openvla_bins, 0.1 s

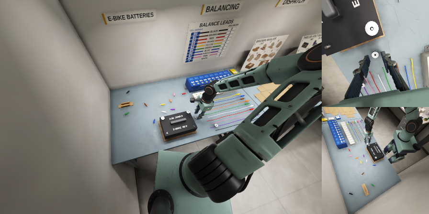R 273 56 802, 0 56 83, -18 -82 55, 39. Base. Camera 753, 0 -56 -83

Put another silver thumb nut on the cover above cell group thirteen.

128 130 131 128 128 128 71 128 128 128
